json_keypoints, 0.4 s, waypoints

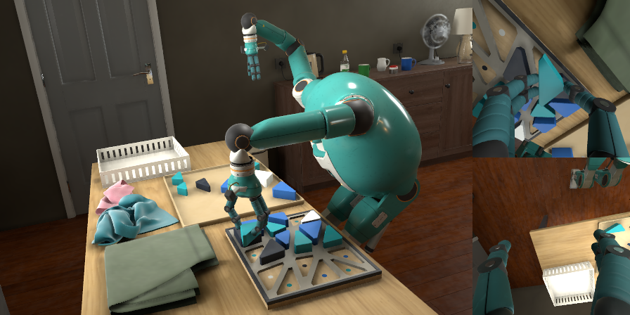R 299 -400 1093, 0 0 -100, 0 100 0, 126, tips 0 -75 146, 12 74 147, -12 74 147. L 523 550 847, 0 1 -100, 75 -66 0, 34, tips 0 26 145, 12 -25 146, -12 -25 146. Base. Camera 658 1480 1361, -12 -94 -33, -98 16 -9
{"right": {"points": [298.6, -400.4, 1213.2, 298.6, -473.4, 1093.2, 298.8, -327.3, 1093.3], "thumb": [0.0, -74.9, 145.6], "index": [11.5, 73.7, 146.7], "middle": [-11.5, 73.7, 146.7]}, "left": {"points": [522.8, 548.9, 967.2, 543.9, 531.6, 847.2, 502.8, 567.4, 847.2], "thumb": [0.0, 26.2, 145.5], "index": [11.5, -25.3, 146.4], "middle": [-11.5, -25.4, 146.4]}, "base": [0.0, 0.0, 0.000]}

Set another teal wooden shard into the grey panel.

{"right": {"points": [298.7, -400.4, 1213.1, 298.7, -473.4, 1093.1, 298.8, -327.3, 1093.1], "index": [11.5, 73.6, 146.8], "middle": [-11.5, 73.6, 146.8]}, "left": {"points": [517.7, 568.7, 950.8, 535.3, 558.8, 830.8, 501.1, 579.2, 830.7], "thumb": [0.0, 17.5, 143.5], "index": [11.5, -18.7, 144.6], "middle": [-11.5, -19.0, 145.3]}, "base": [0.0, 0.1, 0.000]}
